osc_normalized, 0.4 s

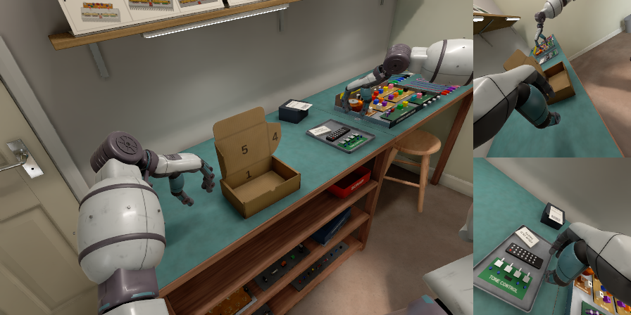R 756 -470 912, 0 0 -100, 100 6 0, 46, tips 21 25 153, 30 91 155, 6 92 155. L 702 323 951, 2 -17 -99, -11 98 -17, 42, tips 21 -27 153, 29 -90 155, 6 -89 154. Base. Camera 159 499 1431, 72 -42 -56, -57 -82 -11

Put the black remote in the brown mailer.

[0.109, 0.198, -0.191, 0.000, 0.000, -0.014, 0.22, 0.000, 0.000, 0.000, 0.000, 0.000, 0.000, 0.000, 0.000, 0.000, 0.000, 0.000, 0.000, 0.000, 0.000, 0.000, 0.28, 0.000, 0.000, 0.000, 0.000, 0.000, 0.000, 0.000, 0.000, 0.000, 0.000, 0.000, 0.000]
